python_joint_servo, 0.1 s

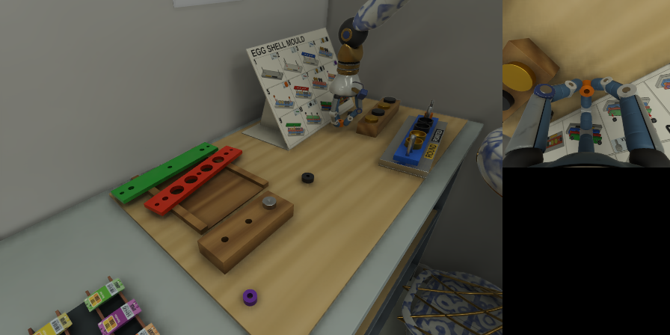R joints -13 46 -10 89 10 46 -27, 581 60 47, 0 0 -100, 89 45 0, 17, tips 0 -15 146, 15 9 146, -15 8 146. Torso joints 550. Base. Camera 203 824 425, 60 -58 -55, -72 -70 -5
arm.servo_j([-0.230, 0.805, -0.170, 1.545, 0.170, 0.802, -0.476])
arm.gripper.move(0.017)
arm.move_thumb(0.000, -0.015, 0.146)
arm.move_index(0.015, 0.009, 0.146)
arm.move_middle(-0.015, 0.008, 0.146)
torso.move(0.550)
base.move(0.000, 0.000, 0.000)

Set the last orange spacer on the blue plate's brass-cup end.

arm.servo_j([-0.270, 0.688, -0.166, 1.708, 0.154, 0.755, -0.469])
arm.gripper.move(0.002)
arm.move_thumb(0.000, -0.008, 0.143)
arm.move_index(0.005, 0.003, 0.141)
arm.move_middle(-0.005, 0.003, 0.141)
